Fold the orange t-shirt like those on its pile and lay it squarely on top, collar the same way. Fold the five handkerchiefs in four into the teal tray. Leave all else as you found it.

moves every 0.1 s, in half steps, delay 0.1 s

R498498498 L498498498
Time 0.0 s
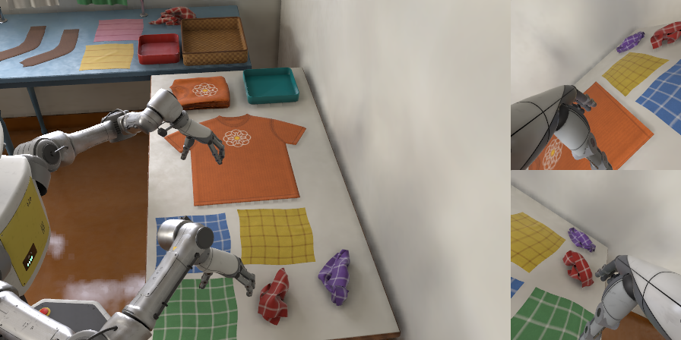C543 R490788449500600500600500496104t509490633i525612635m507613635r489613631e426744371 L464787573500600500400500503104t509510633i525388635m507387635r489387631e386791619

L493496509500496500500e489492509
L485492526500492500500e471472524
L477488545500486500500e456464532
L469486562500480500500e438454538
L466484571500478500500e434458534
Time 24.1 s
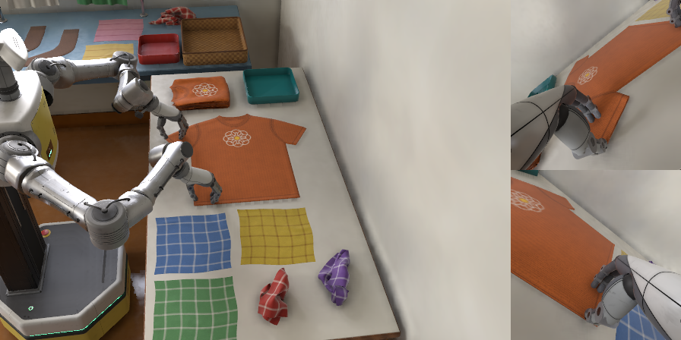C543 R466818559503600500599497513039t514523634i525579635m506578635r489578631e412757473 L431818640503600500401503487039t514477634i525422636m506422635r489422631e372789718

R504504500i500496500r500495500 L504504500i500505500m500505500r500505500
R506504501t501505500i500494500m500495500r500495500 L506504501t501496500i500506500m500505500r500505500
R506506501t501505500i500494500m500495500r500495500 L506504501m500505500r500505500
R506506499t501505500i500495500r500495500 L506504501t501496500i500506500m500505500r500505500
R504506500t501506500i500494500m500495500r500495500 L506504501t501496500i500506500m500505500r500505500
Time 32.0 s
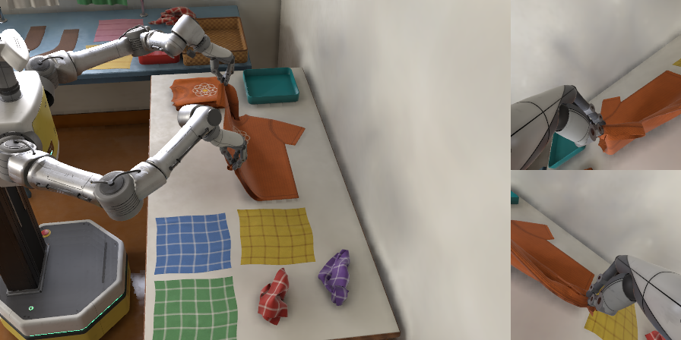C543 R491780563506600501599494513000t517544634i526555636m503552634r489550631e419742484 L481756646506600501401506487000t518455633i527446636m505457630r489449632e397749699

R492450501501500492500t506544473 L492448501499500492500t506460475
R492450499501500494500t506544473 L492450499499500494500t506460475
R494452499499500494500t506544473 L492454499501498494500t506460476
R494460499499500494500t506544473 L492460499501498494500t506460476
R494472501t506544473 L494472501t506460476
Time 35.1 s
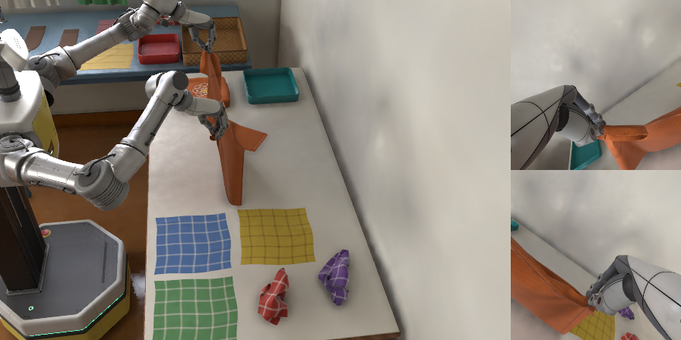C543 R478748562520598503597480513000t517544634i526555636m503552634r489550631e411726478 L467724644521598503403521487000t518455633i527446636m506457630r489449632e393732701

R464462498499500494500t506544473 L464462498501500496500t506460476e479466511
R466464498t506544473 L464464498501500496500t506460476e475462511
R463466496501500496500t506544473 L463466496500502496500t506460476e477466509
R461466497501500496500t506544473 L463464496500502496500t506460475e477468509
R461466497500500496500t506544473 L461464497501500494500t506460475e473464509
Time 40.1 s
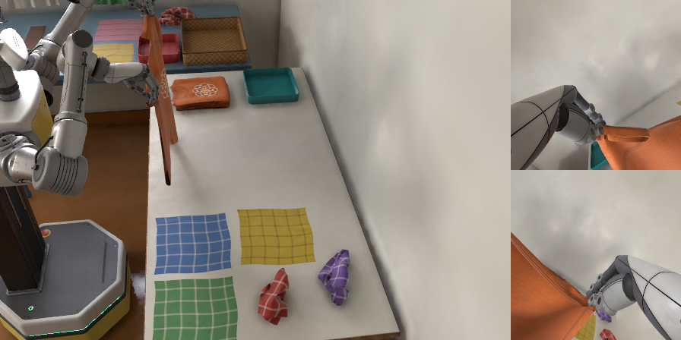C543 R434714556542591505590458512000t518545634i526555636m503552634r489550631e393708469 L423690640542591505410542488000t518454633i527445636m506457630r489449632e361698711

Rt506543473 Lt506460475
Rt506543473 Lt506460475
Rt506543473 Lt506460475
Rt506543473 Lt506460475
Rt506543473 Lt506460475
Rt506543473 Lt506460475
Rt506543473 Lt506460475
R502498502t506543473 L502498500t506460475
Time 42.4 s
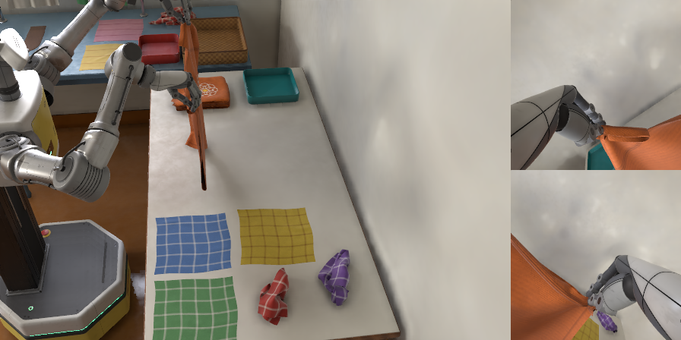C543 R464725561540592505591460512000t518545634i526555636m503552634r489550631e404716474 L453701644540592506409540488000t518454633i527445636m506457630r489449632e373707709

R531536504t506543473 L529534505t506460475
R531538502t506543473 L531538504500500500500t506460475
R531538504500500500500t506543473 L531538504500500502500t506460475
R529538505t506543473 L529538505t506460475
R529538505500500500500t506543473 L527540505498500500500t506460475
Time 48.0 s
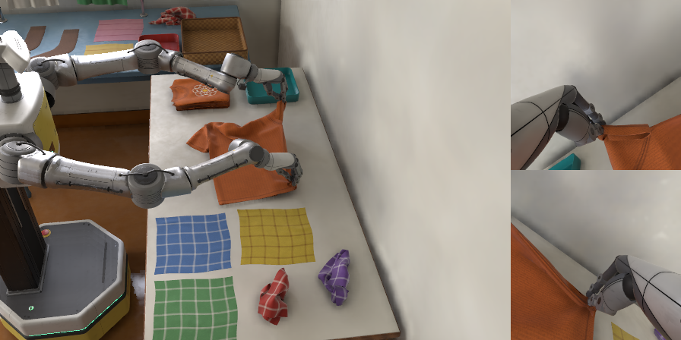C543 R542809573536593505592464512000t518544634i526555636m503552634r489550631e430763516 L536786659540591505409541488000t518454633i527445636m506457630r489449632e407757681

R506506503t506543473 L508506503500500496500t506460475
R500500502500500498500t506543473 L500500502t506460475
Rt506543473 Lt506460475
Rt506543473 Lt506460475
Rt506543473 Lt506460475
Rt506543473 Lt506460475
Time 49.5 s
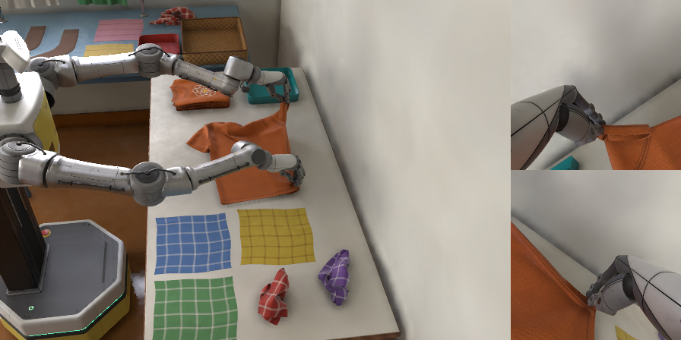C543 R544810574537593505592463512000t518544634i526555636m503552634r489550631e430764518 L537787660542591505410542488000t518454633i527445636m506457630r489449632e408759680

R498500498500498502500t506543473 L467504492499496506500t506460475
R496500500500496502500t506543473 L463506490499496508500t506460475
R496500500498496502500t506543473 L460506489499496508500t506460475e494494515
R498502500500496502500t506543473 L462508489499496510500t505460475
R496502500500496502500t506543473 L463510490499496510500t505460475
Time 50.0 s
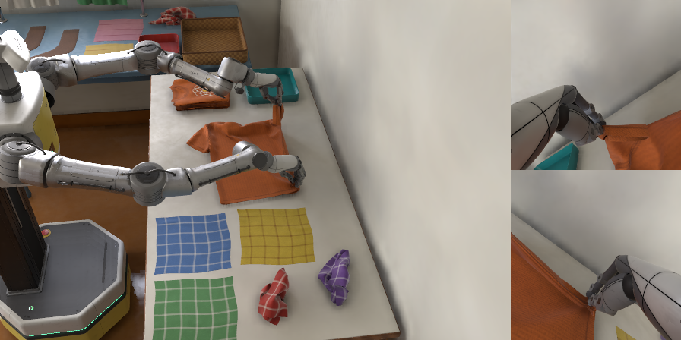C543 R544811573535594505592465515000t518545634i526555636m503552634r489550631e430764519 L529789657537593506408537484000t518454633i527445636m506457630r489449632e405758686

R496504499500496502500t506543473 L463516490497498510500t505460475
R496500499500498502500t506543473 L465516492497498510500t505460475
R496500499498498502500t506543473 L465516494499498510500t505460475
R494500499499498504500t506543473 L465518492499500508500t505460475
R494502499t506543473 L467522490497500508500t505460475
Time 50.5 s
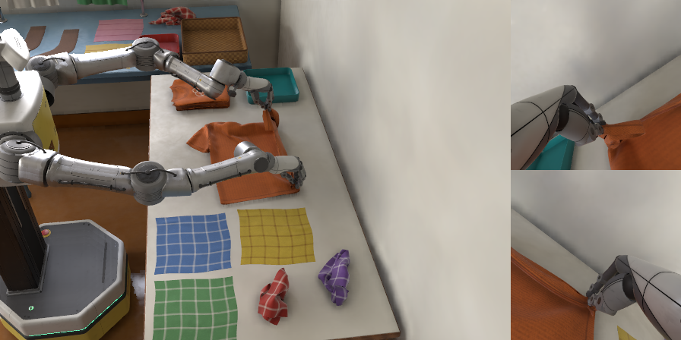C543 R544812573533594506593467518000t518545634i526555636m503552634r489550631e430765520 L520793655528596506406529481000t518454633i527445636m506457630r489449632e402758691

R494502499500500504500t506543473 L469524494497498510500t505460475
R492502499499498504500t506543473 L471522493499498510500t505460475
R492500499499498504500t506543473 L471522493499500510500t505460475e498502502
R492502499t506543473 L471524493497500510500t505461475e498504502
R492502501500500504500t506543473 L473526493497500508500t505461475e498508502
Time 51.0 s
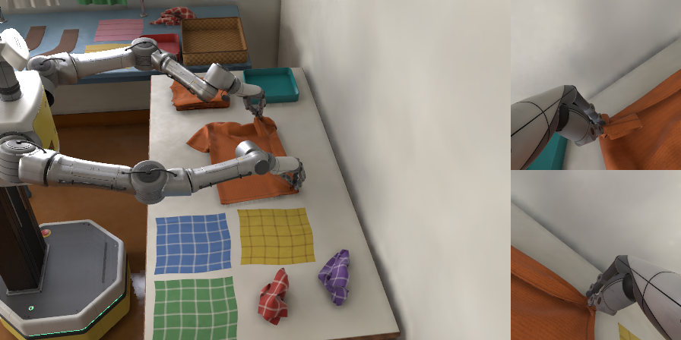C543 R543813573529596506594471519000t518545634i526555636m503552634r489550631e430765521 L511800653520598504404521480000t518454633i527445636m506457630r489449632e400760695

R494502499499500504500t506543473 L475528495499500508500t505461475
R492500499499500504500t506543473 L475530495499500508500t505461476
R492500499499500504500t506543473 L475530495499500508500t505461476
R492502497499500504500t506543473 L477530495499500510500t505461476
R490502497t506543473 L479530496497500510500t505461476
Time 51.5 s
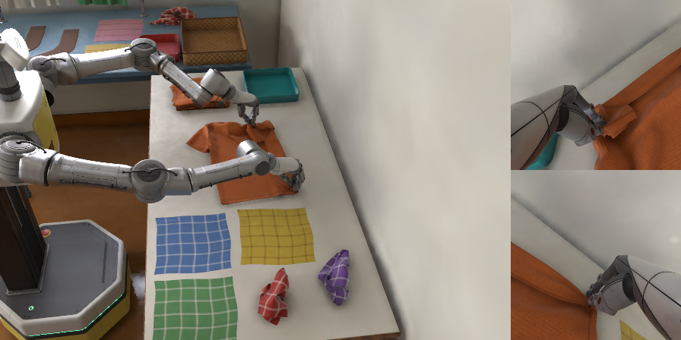C543 R542814573525597505595475519000t518545634i526555636m503552634r489550631e430765522 L504809651513599503403513480000t518454633i527445636m506457630r489449632e399763697

R492502497500500502500t506543473 L483526496t505461476
R494500499500500502500t506543473 L488518497499500504500t505461476
Rt506543473 Lt505461476
Rt506543473 L496500499500500502500t505461476
Rt506543473 L498498500t505461476
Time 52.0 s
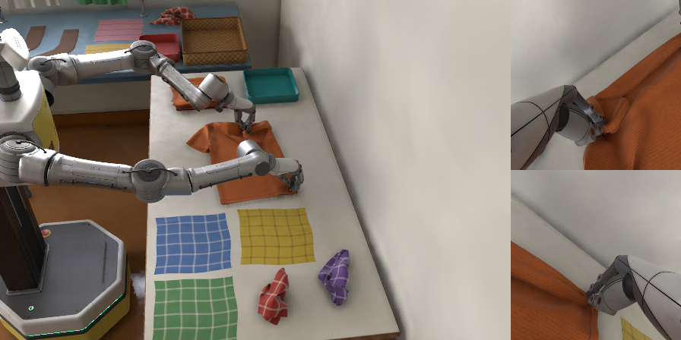C543 R541815573523597505595477520000t518545634i526555636m503552634r489550631e430765522 L501815651507600501402507480000t518454633i527445636m506457630r489449632e398765697

Rt506543473 Lt505461476
Rt506543473 Lt505461476
Rt506543474 Lt505461476
R492498499t504535480i494479489m503492495r500505501 L496498499t504468482i492522489m500499500r500496500
R490498497t500510494i498501499m503508500r500520503 L492498497t500492494i497502497m501486503r500487501
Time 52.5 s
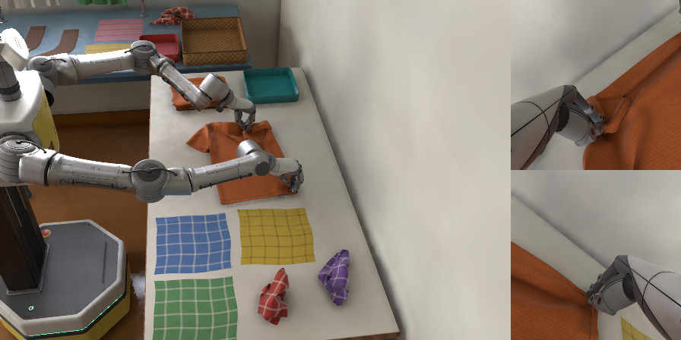C543 R541815573523597505595477519000t518545634i526555636m503552634r489550631e430765522 L501815651506600501402507480000t518454633i527445636m506457630r489449632e398765697

R488498497t497484500i499518500m502522501r500524501 L490500497t497517501i499481501m501472506r500478500
R488498499t496476501i500521499m500519500r500522499 L492500499t496525502i498479499m501471505r500475501
R488496499t495472502i499522498m500520500 L492498499t495529503i498478498m500479503r500484499
R490496497t498487500i500511499m500510500r500506499 L490498499t498514501i499489499m500488500
R490496497t500497500i500503500m500505501 L490500497t499503500i500497500
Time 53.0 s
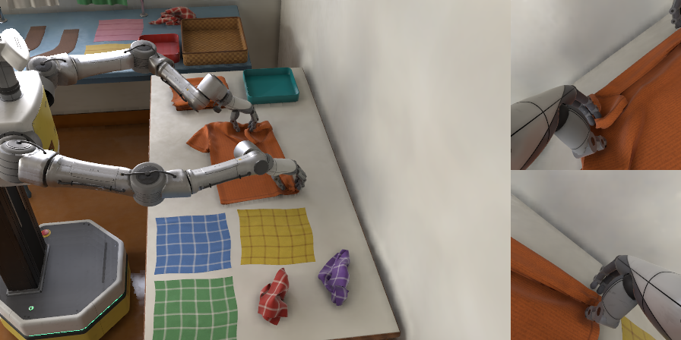C543 R539815572523597505595477519040t514522634i525579635m506577635r489578632e430765519 L499815650507600501402507480037t514478634i525422635m506427635r489421632e398765698

R488498497i500498501m500500501 L490500497
R488498497t500502500 L492500497
R490496497t500501500i500499500 L492498499t500499500
R490496499 L490498499
R490496499 L490500499
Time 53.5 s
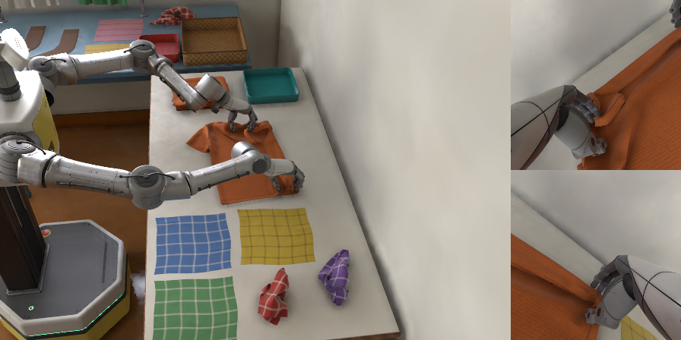C543 R537815572523597505595477519040t514523634i525579636m506579636r489579632e429765516 L497815650507600501402507480040t514477634i525421635m506422635r489421631e397766699

R488496499 L490500499
R488498499 L490498497
R490498497 L492498497
R490496497 L492498499
R492498497 L494498499
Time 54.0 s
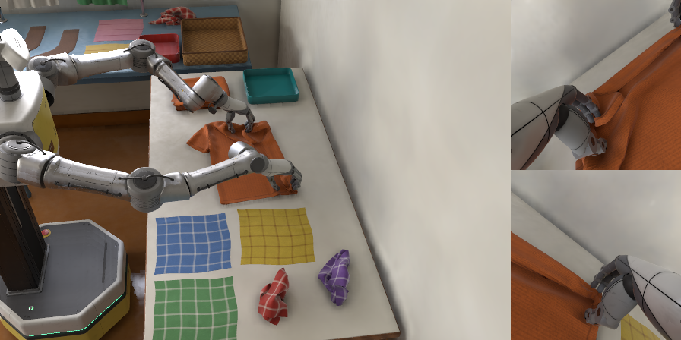C543 R535815571523597505595477520040t514523634i525579635m506579636r489579632e429765513 L495816649506600501402507480040t514477634i525421635m506422635r489421631e396766700

L496498499
R496498500
hold
hold
R496486500500500502500 L498486500e502490498
R494470501499500504500 L496472500e502480500
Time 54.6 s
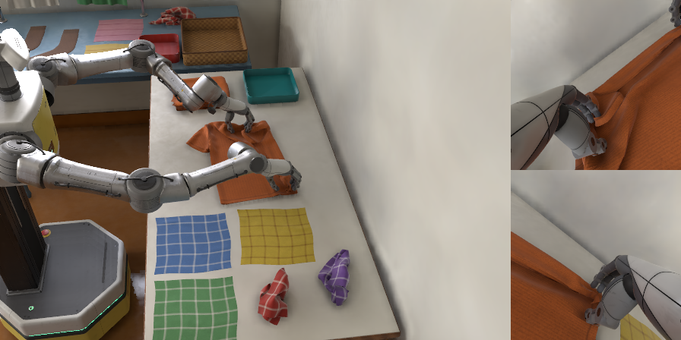C543 R535815571522597505595477520040t514523634i525579635m506579636r489579632e429765512 L494816649506600501402506480040t514477634i525421635m506422635r489421631e396766701

R488454499499500506500 L492456503
R482444500499500506500 L491444505
R480444500499500506500 L489440509500500502500
R478450501499500508500 L487448510
R472458503499502508500 L485456510500498502500
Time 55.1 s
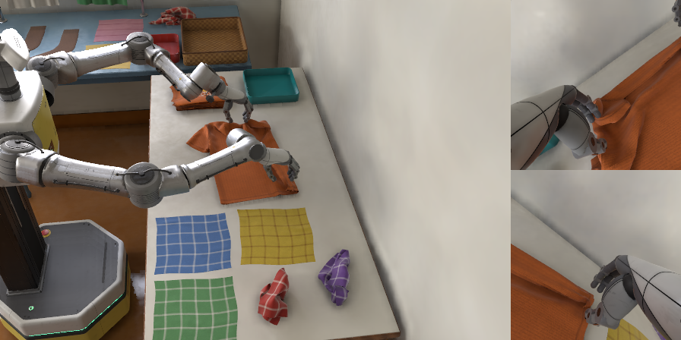C543 R531803571517598504597483520040t514523634i525579635m506579636r489579632e429758511 L493803651506600501402506480040t514477634i525421635m506421635r489421631e395759703

R468460502499502506500 L482462514500496502500
R464460504499502506500 L476464517498496502500
R459464507499502508500 L472462522498496502500
R455464508497502508500 L469464528500496504500e482472520
R451466510499502506500 L467466530500496502500
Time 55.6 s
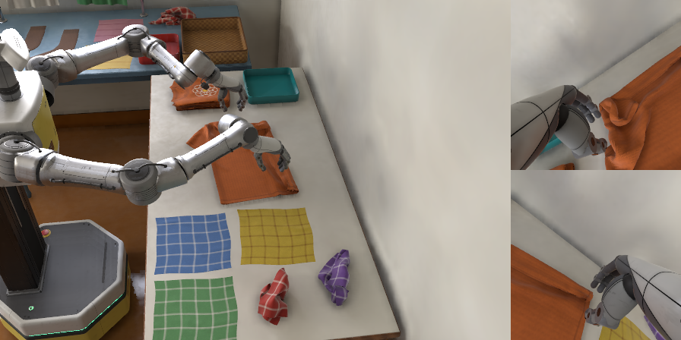C543 R522793573511599502598489518040t514523634i525579635m506579636r489579632e428751507 L487793656504600501403504477040t514477634i525421635m506421635r489421631e392753707

R447470511499504506500 L462470533498496502500
R441472513499504508500 L458474535499496504500
R437474516499502508500 L455476540500496504500
R433478514499502508500 L453478544500496502500
R429482515499502508500 L449482547500496502500
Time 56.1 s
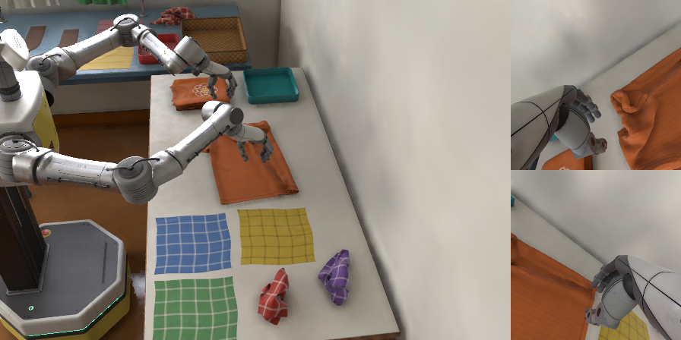C543 R506786576505600501599494515040t514523634i525579635m506579636r489579632e426745502 L476786666503600500404503473040t514477634i525421635m507421635r489421631e383747716

R426484517499502508500 L446486549500496504500
R433490516499502506500 L451490544499496504500
R447496513499502506500e500500500 L460494535
R467498508e502506504 L476498521
R486500504 L491498507
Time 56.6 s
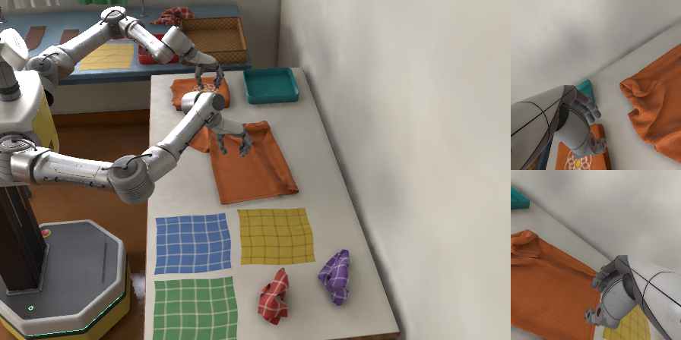C543 R489783580501600500599499513040t514523634i525579635m506579636r489579632e425741498 L464783677501600500405501470040t514477634i525421635m506421635r489421631e370745726

hold
hold
hold
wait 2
L498498496
hold
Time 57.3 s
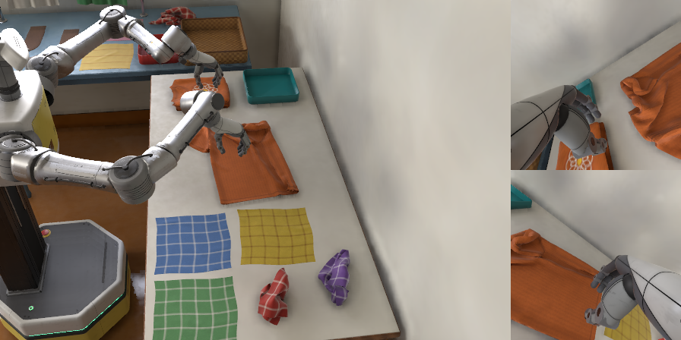C543 R489783580500600500599500513040t514523634i525579635m506579636r489579632e425742499 L463783678500600500405500470040t514477634i525421635m506421635r489421631e369744726

hold
hold
B504504500
B512513499
R500500502 B522524498
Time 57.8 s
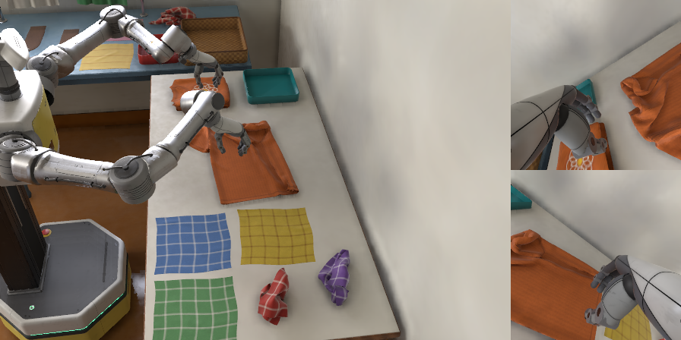C543 R489783581500600500599500513040t514523634i525579635m506579636r489579632e426742499 L464782678501600500405501470040t514477634i525421635m507421635r489421631e369744727

B530533498
B536539497
B538541497
B535538497
B530532498
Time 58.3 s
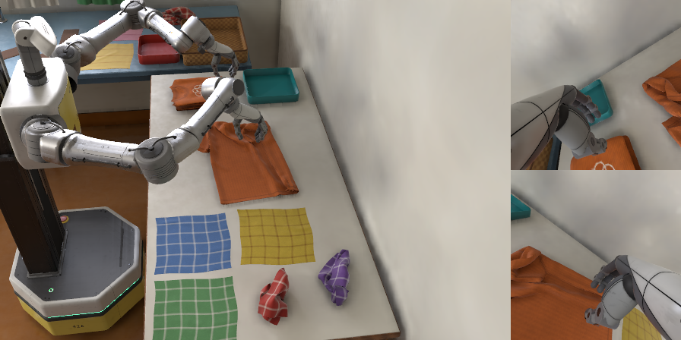C543 R505784602499600500599501512040t514523634i525579635m506579636r489579632e438742518 L480784699500600500404500471040t514477634i525421635m506421635r489421631e384744746

B522524499
B512513499
hold
hold
hold
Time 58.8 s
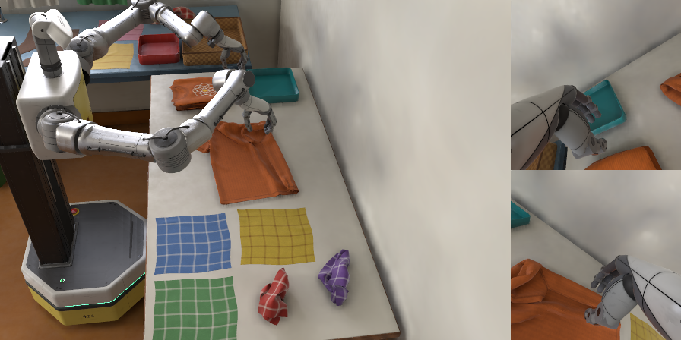C543 R511783610500600500599500512040t514523634i525579635m506579636r489579632e446742529 L487783708500600500404500472040t514477634i525421635m507421635r489421631e393744758

hold
hold
hold
hold
hold
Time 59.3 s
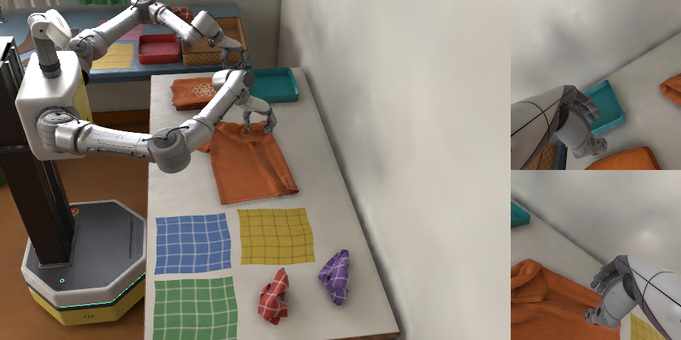C543 R511783610500600500599500512040t514523634i525579635m506579636r489579632e446742529 L487783708500600500404500472040t514477634i525421635m507421635r489421631e393744758

hold
hold
R496500500
R493502505506502503500
R485508512513502508500
R476512519522504513500e499514494
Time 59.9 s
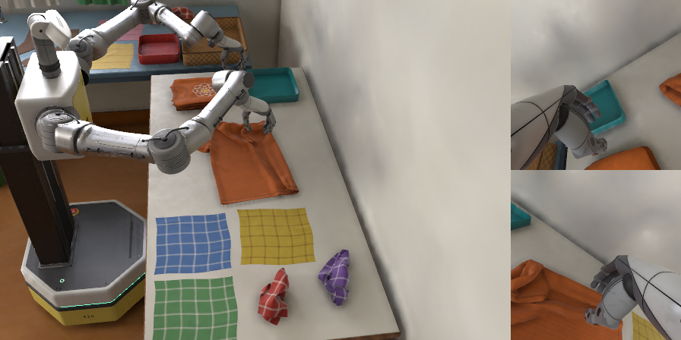C543 R510784612497600505599503511040t514523634i525579635m506579636r489579632e446743529 L487783708500600500404500472040t514477634i525421635m506421635r489421631e393744758

R467516528532508518500e496516486
R458516535539512523500e496524484
R449514541548516532500e496532482
R443506545555522540500e493534479
R441496546562528549500e491542475
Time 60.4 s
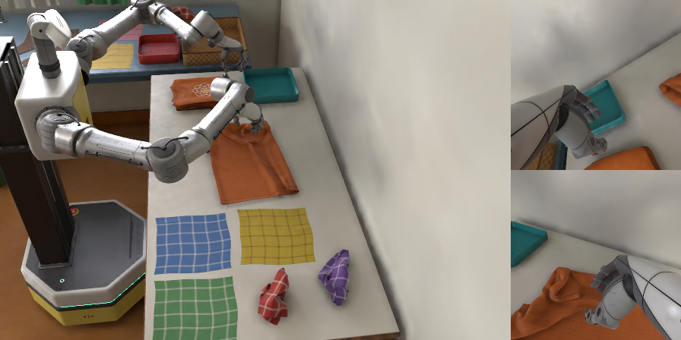C543 R499788622478590539597522504040t514523634i525579635m506579636r489579632e445747525 L487783708500600500404500472040t514477634i525421635m506421635r489421631e393744758

R443484545568532558500e488544469
R450470538571538566500e486546469
R461456529572544578500e482548466
R478442519573550588500e480550466
R499430504574554596500e478548466
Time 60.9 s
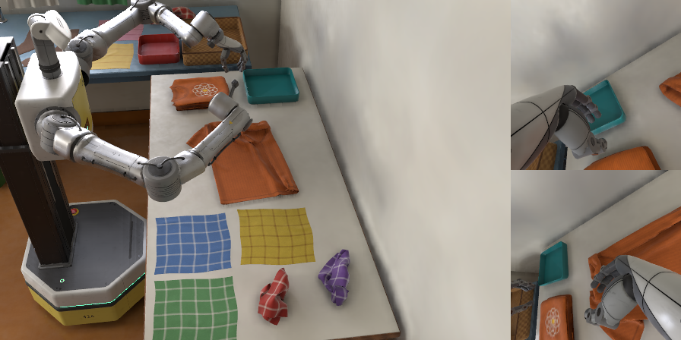C543 R486778635466527590567574503040t514523634i525579635m506579636r489579632e441757516 L487783708500600500404500472040t514477634i525421635m507421635r489421631e393744758

R521424493577556605500e478546470
R546416484578558611500e481542478
R570414477579560617500e489534489
R586414477582560623500e500520504
R593422483582556623500e510508517
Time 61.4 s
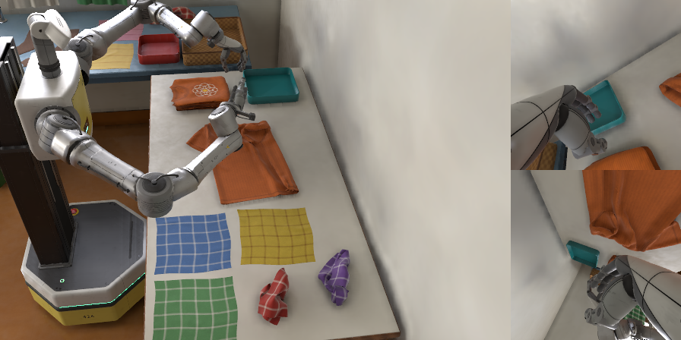C543 R501753632534456583487585551040t514523634i525579635m506579636r489579632e436766509 L487783707500600500404500472040t514477634i525421635m507421635r489421631e393744758

R587438489577552619500
R574460497573550616500
R555484503566548611500
R537508510560544608500
R520530514553544604500
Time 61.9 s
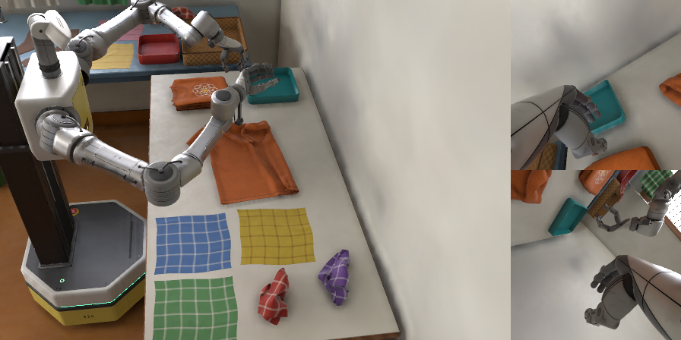C543 R524744629596497527473501596040t514523634i525579635m506579636r489579632e441762516 L487783708500600500404500472040t514477634i525421635m506421635r489421631e393744758

R500552516547544603500e524476547
R482566520540546600500e522476548 Le504500498
R468574522536546594500e522480550
R459580523529546589500e520484550
R450580522522546582500e518490550
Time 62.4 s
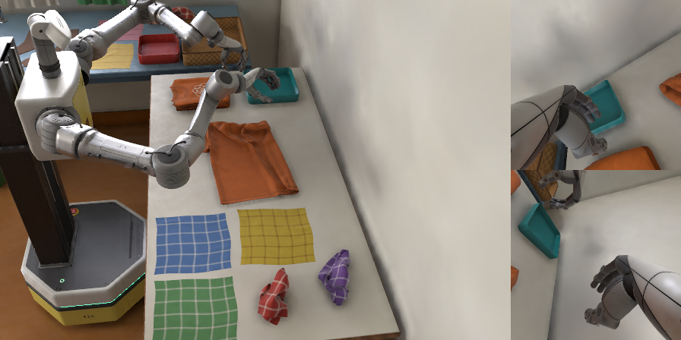C543 R519767634561579504541464584040t514523634i525579635m506579636r489579632e447755530 L487783708500600500404500472040t514477634i525421635m506421635r489421631e393743758

R446574521517542572500e516494544
R446564519512538563500
R449550514506532552500
R455538512503526540500
R463530509500522530500e507496527
